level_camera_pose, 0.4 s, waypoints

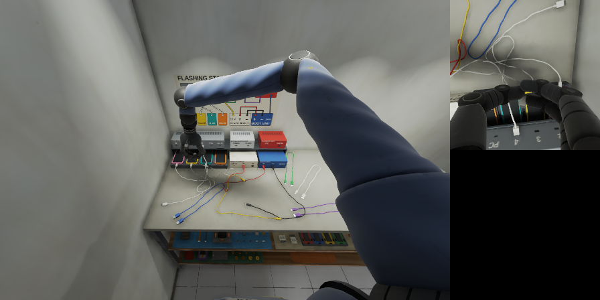R -187 593 637, -6 100 2, -99 -6 15, 0, tips 0 -13 159, 15 1 159, -15 12 161. Base. Camera 758, 0 65 76, 100 0 0
R453648409494600502401494515000t500500500i500500500m500500500 B500500500

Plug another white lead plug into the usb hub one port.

R432651419493600502401493515000t500509494i500495496m500491496
